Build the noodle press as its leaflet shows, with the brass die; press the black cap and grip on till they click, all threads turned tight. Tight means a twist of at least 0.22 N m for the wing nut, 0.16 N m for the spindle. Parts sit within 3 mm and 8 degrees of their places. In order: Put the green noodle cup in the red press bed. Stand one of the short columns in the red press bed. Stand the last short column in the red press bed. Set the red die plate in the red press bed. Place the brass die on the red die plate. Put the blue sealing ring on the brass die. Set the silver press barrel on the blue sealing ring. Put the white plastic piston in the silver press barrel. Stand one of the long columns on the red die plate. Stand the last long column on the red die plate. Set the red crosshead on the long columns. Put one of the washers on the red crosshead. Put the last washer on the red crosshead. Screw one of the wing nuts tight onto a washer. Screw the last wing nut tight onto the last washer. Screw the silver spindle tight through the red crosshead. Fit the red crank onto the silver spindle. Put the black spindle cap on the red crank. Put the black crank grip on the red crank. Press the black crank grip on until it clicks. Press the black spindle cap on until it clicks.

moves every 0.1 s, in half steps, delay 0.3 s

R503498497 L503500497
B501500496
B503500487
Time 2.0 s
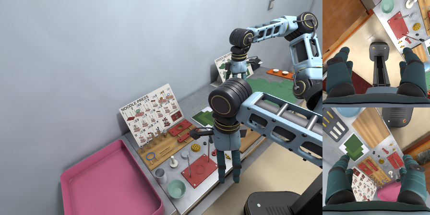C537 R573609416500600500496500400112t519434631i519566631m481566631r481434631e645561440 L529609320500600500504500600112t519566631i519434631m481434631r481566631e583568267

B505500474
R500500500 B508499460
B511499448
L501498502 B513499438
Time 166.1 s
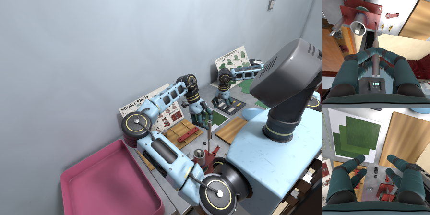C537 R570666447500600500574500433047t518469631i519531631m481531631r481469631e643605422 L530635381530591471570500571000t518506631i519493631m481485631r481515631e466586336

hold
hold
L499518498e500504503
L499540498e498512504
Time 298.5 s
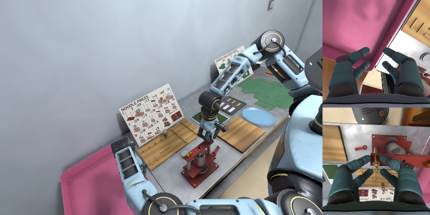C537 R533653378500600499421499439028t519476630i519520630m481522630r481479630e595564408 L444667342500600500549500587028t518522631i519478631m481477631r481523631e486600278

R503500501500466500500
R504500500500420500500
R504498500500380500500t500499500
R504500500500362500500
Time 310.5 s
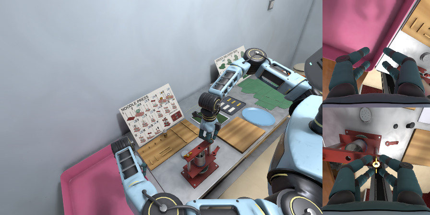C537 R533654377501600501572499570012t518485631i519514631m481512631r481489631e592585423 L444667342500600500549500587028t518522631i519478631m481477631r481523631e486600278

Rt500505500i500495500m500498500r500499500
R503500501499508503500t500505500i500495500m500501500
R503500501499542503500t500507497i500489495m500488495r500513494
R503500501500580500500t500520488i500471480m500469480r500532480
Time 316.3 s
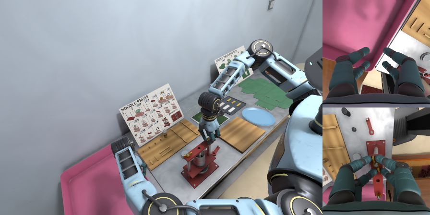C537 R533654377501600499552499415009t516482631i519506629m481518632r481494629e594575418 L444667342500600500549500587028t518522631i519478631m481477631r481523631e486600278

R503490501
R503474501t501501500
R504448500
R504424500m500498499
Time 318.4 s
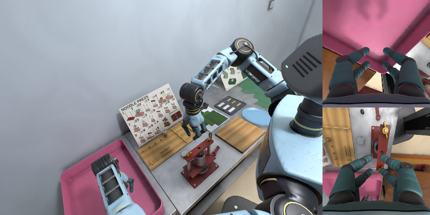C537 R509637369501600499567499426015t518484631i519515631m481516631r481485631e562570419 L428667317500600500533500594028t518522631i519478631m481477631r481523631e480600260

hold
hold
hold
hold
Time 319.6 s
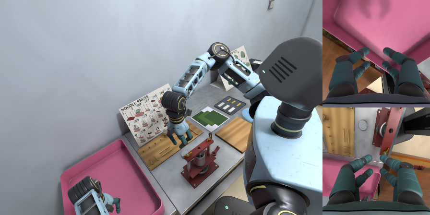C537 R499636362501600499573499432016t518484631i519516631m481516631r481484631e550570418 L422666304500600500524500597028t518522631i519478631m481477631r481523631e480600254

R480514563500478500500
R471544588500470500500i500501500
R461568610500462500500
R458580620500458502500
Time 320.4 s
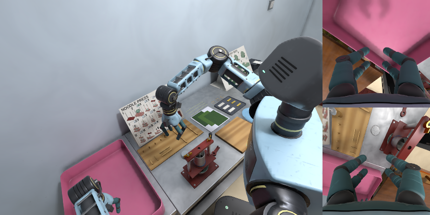C537 R490643383501600499588498453042t518471631i519529631m481529631r481471631e552580428 L422667304500600500524500597028t518522631i519478631m481477631r481523631e480600254

R455586628500454504500
R455586628500454504500
R457584624502456504500
R460582616502460504500
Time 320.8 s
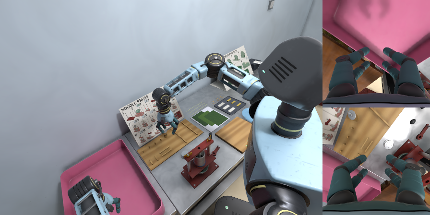C537 R482657404501600499597498476042t518471631i519529631m481529631r481471631e552590433 L422667304500600500524500597028t518522631i519478631m481477631r481523631e480600254

R469578589502468502500
R479574561502478502500
R490560531e480532486
R496542513
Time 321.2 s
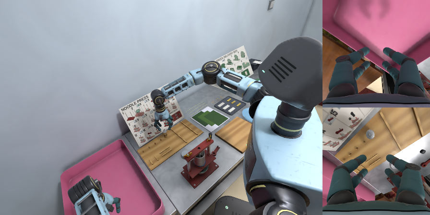C537 R475671424501600499600499501042t518471631i519529631m481529631r481471631e549601434 L422666304500600500524500597028t518522631i519478631m481477631r481523631e480600254

R498524502
hold
hold
hold
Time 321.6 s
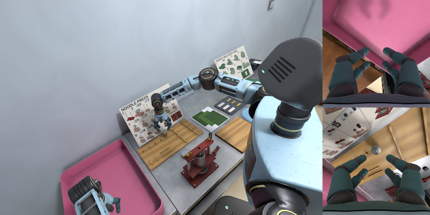C537 R472681430501600500600499508042t518471631i519529631m481529631r481471631e546605432 L422667304500600500524500597028t518522631i519478631m481477631r481523631e480600254

R504500500
hold
hold
R506512501
R506528501
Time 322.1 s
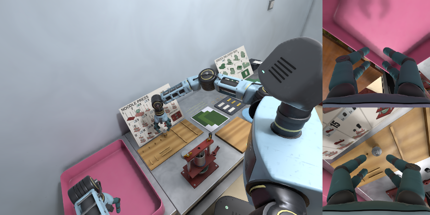C537 R472682430500600500600500508042t518471631i519529631m481529631r481471631e546605432 L422667304500600500524500597028t518522631i519478631m481477631r481523631e480600254

R506548501
R504556501
R504552500
R504538500
R504522498
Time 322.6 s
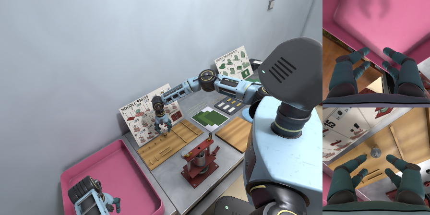C537 R473687430500600500600500508042t518471631i519529631m481529631r481471631e546608432 L422666304500600500524500597028t518522631i519478631m481477631r481523631e480600254

hold
hold
Rt500505500i500495500m500495500r500505500
hold
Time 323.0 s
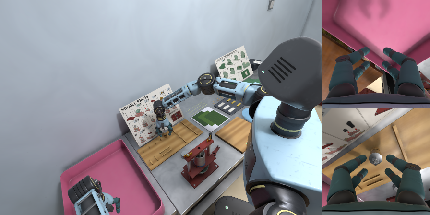C537 R473694430500600500600500508042t518471631i519529631m481529631r481471631e545611431 L422667304500600500524500597028t518522631i519478631m481477631r481523631e480600254

Rt500506500i500495500m500495500
Rt500506500i500495500m500494500r500505500
Rt500506500i500495500m500494500r500505500
Rt500506500i500495500m500495500
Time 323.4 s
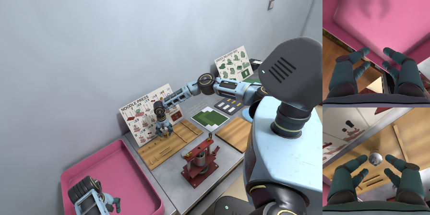C537 R473694430500600500600500508034t518476631i519525631m481525631r481475631e545611431 L422667304500600500524500597028t518522631i519478631m481477631r481523631e480600254

Rt500500499i500499500m500494500r500505500
Rm500495500r500504500
Rm500494500r500505500
Rm500494500r500504500
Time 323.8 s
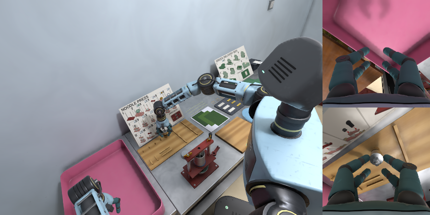C537 R473694430500600500600500508027t518480632i519522631m481519631r481479631e545611431 L422667304500600500524500597028t518522631i519478631m481477631r481523631e480600254

Rm500495500r500504500
R502498500t500499500m500494500r500504500
Rm500494500r500504500
Rm500494500r500504500
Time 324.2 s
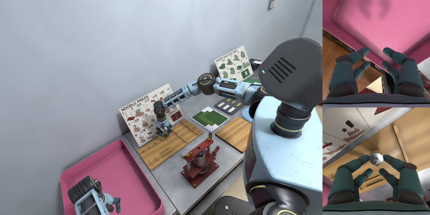C537 R473694430500600500600500508028t518478631i519522631m481512631r481485631e545611431 L422666304500600500524500597028t518522631i519478631m481477631r481523631e480600254

Rr500504500
Rr500504500
Rr500504500
Rr500505500
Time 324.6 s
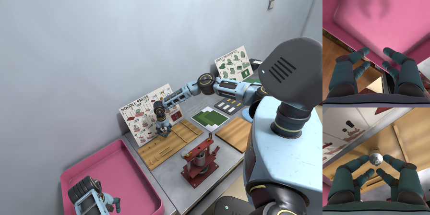C537 R473694430500600500600500508029t518477631i519522631m481506631r481489631e545611431 L422667304500600500524500597028t518522631i519478631m481477631r481523631e480600254

Ri500498500m500498499r500501500
Rt500507498i500487496m500487494r500511495
Rt500515495i500477491m500477487r500521488
Rt500520492i500471486m500471481r500527482
Ri500473487
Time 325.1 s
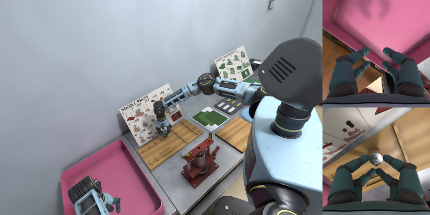C537 R473694430500600500600500508027t518478631i519520631m481505631r481492631e545611431 L422667304500600500524500597028t518522631i519478631m481477631r481523631e480600254

Rt500518493
Ri500472487r500526484
hold
hold
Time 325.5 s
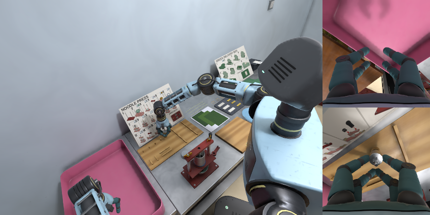C537 R473694430500600500600500508023t518480630i519519631m481503631r481493630e545611431 L422667304500600500524500597028t518522631i519478631m481477631r481523631e480600254

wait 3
R502496498
hold
hold
R502484500
R502470500
R502458500
R504452500
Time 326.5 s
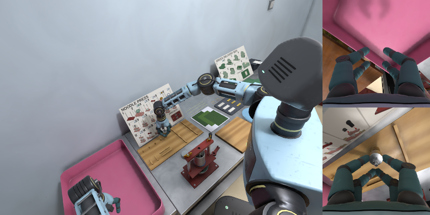C537 R473694430500600500600500508023t518480630i519519631m481503631r481493630e545611431 L422667304500600500524500597028t518522631i519478631m481477631r481523631e480600254

R504446500
R504442500
R504440500
R502440500
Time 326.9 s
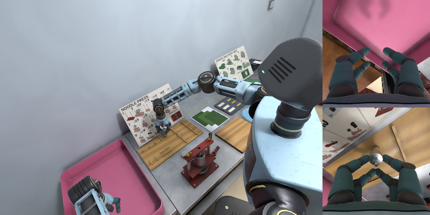C537 R473688430500600500600500508023t518480630i519519631m481503631r481493630e546607432 L422667304500600500524500597028t518522631i519478631m481477631r481523631e480600254

R502456500
hold
hold
hold
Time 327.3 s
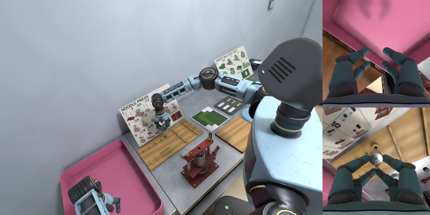C537 R473678430500600500600500508023t518480630i519519631m481503631r481493630e548603433 L422667304500600500524500597028t518522631i519478631m481477631r481523631e480600254

hold
hold
hold
B500500499
B499500492
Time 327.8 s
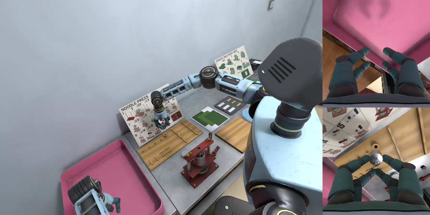C537 R473676430500600500600500508023t518480630i519519631m481503631r481493630e548603433 L422667304500600500524500597028t518522631i519478631m481477631r481523631e480600254

B497501480
R504498499 B495502464
B494502450
B493502439
B492503431
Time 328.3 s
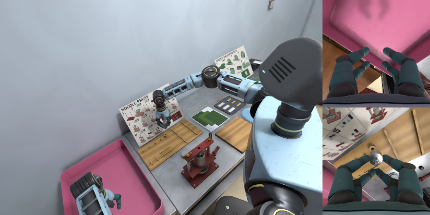C537 R479676435500600500600500503023t518480630i519519631m481503631r481493630e554603434 L422667312500600500529500596028t518522631i519478631m481477631r481523631e477600258

B491504425
B491504423
B491503425
B492503431
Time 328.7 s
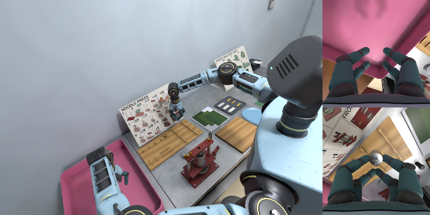C537 R506676451500600500599500484023t518480630i519519631m481503631r481493630e579603435 L426667341500600500547500588028t518522631i519478631m481477631r481523631e469600278

B493503439
B494502450
B495501463
B497501478
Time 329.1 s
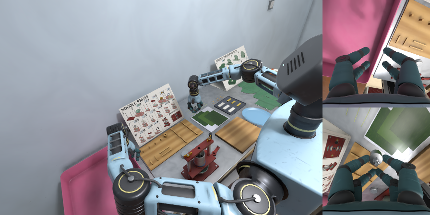C537 R536676461500600500593500464023t518480630i519519631m481503631r481493630e605603432 L436666370500600500564500577028t518522631i519478631m481477631r481523631e465600299

hold
hold
hold
hold
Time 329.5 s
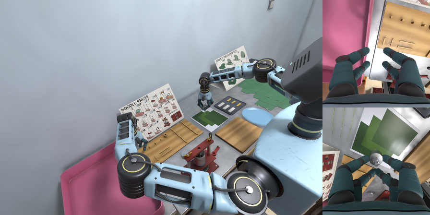C537 R548676463500600500590500457023t518480630i519519631m481503631r481493630e614603429 L441666380500600500569500572028t518522631i519478631m481477631r481523631e465600307

hold
R500490483500484500500
R493484468500464500500
R484472442500434500500
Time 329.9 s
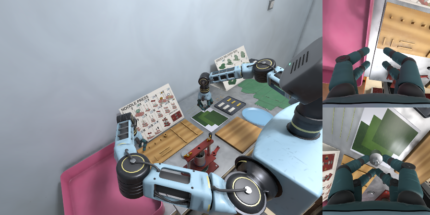C537 R547676463500600500591500458023t518480630i519519631m481503631r481493630e613603429 L441667379500600500569500572028t518522631i519478631m481477631r481523631e465600307

R477464422500412500500
R474456405500394500500
R470452397499386498500
R469452396499382498500
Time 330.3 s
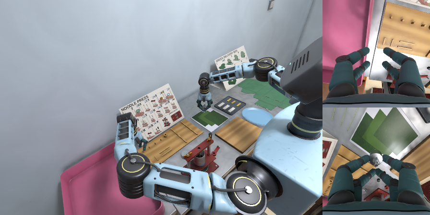C537 R545673456500600500599500487023t518480630i519519631m481503631r481493630e615600429 L441667379500600500569500572028t518522631i519478631m481477631r481523631e465600307

R469452396499382498500e481478492
R469452396499382498500e477476490
R472452396499382498500e473474488
R471452394500380500500
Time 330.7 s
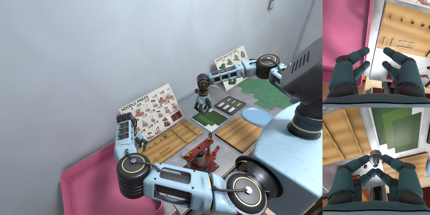C537 R539665439501600501586499551023t518480630i519519631m481503631r481493630e614597428 L441667379500600500569500572028t518522631i519478631m481477631r481523631e465600307

R472452396500382500500
R469452396500382500500
R470452397499382498500
R470454397499382498500
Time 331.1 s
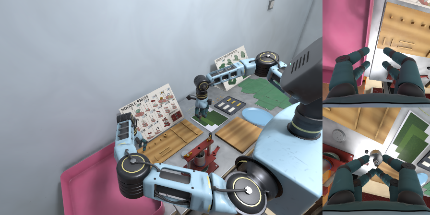C537 R534658422501600502534498594023t518480630i519519631m481503631r481493630e610592426 L441667379500600500569500572028t518522631i519478631m481477631r481523631e465600307

R470454397500382500500
R470454397498382501500
R472452396498382501500e451486472
R473454398498382501500e449486468
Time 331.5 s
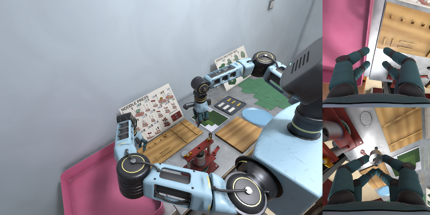C537 R528650405500600502467498594023t518480630i519519631m481503631r481493630e602590423 L440667379500600500569500572028t518522631i519478631m481477631r481523631e465600307

R472454399500382500500
R473458400501384502500
R474466405498388501500
R478484421498408501500
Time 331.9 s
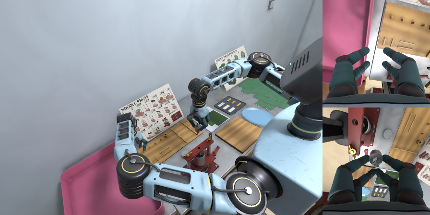C537 R523642387499600502414498552023t518480630i519519631m481503631r481493630e594588418 L440667379500600500569500572028t518522631i519478631m481477631r481523631e465600307

R486504441498432501500
R492522466498460501500
R498530484498480501500
R502524493
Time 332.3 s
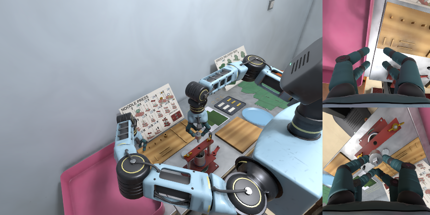C537 R519639373498600501400498498023t518480630i519519631m481503631r481493630e586589412 L440667379500600500569500572028t518522631i519478631m481477631r481523631e465600307

R503514498
hold
R503502500
hold
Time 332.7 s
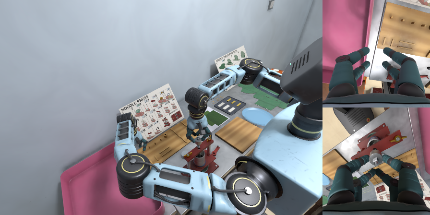C537 R518643371497600500401497489023t518480630i519519631m481503631r481493630e584591412 L440667379500600500569500572028t518522631i519478631m481477631r481523631e465600307

hold
hold
hold
hold
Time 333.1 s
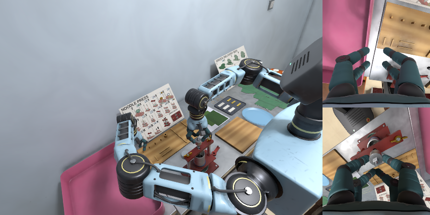C537 R518644371497600500401497489023t518480630i519519631m481503631r481493630e584591412 L440667379500600500569500572028t518522631i519478631m481477631r481523631e465600307

R504498499
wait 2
R507500500502500503500
R509500498504500505500
R509502498
R506502498
R504504499
hold
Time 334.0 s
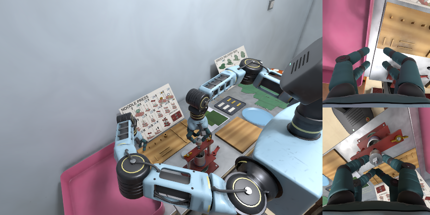C537 R519644371496600502401496489023t518480630i519519631m481503631r481493630e585591413 L440667379500600500569500572028t518522631i519478631m481477631r481523631e465600307

R503504500
R503504500
R503504500t500517495i500472486
R504504499
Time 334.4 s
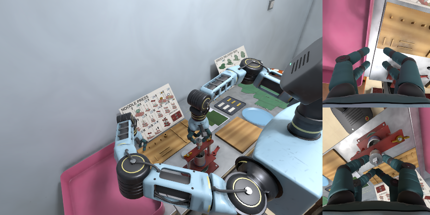C537 R519645371495600502401496489023t518480630i519519631m481503631r481493630e585591413 L440667379500600500569500572028t518522631i519478631m481477631r481523631e465600307

hold
hold
hold
R503500500
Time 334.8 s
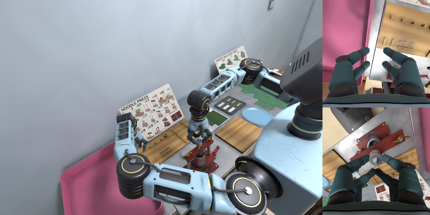C537 R519646371495600502401496489023t518480631i519519631m481503631r481493630e585592413 L440667379500600500569500572028t518522631i519478631m481477631r481523631e465600307

R502502499
hold
R503502498
R504500499
hold
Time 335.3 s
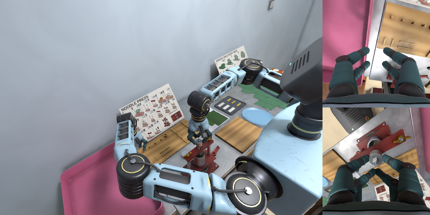C537 R519646371495600502401496489023t518480631i519519631m481503631r481493630e585592413 L440667379500600500569500572028t518522631i519478631m481477631r481523631e465600307

hold
hold
hold
R504498499
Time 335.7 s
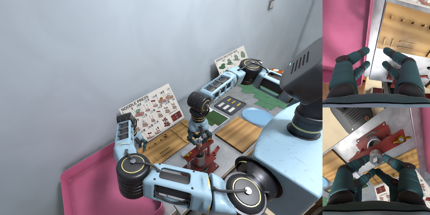C537 R519647371496600502401496489023t518480631i519519631m481503631r481493630e585592413 L440667379500600500569500572028t518522631i519478631m481477631r481523631e465600307

R504500499500506500500
R512500499500544500500
R518500497500588500500e505480496
R522500496501622502500e506474495
R524500492501636502500e504472492
R522500489501640502500e502474489
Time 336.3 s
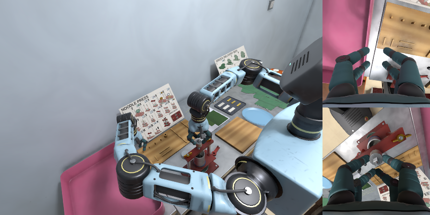C537 R520647371496600503401496509023t518480631i519520631m481503631r481493630e585591413 L440667379500600500569500572028t518522631i519478631m481477631r481523631e465600307

R519500486500640500500e496476485
R516500481500640500500e494474482
R513500480500640500500e493474480
R507500480501640502500e490474477
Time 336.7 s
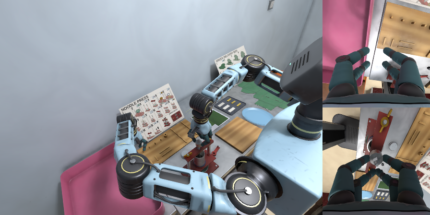C537 R523647370499600505437496577023t518480631i519520631m481503631r481493630e586586411 L440667379500600500569500572028t518522631i519478631m481477631r481523631e465600307

R504500479501640502500e489476476
R500500480500640500500e490476473
R496500481500640500500
R492500483500640500500
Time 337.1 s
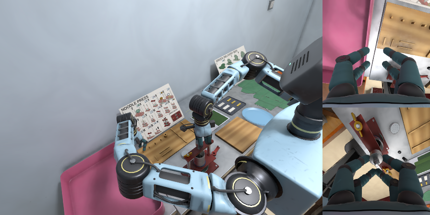C537 R523647366503600504512495599023t518480631i519520631m481503631r481493630e585581407 L440667379500600500569500572028t518522631i519478631m481477631r481523631e465600307

R489500486500642500500
R487500490500642500500
R487500492502642499500
R485500496502640499500
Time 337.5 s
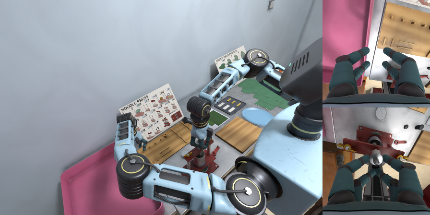C537 R522647363505600501580496560023t519480631i519519631m481503631r481493630e583578403 L440667379500600500569500572028t518522631i519478631m481477631r481523631e465600307

R484500499500640500500e496474471
R485500504500640500500
R486500508500642500500
R488500511500642500500
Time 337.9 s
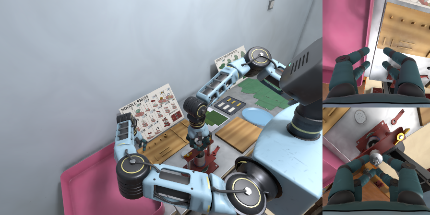C537 R518647363504600497598495483023t518480631i519519631m481503631r481493630e582574399 L440667379500600500569500572028t518522631i519478631m481477631r481523631e465600307

R491500514500642500500
R496500518500640500500
R499500518500640500500
R503500520500640500500t500517493e510464460
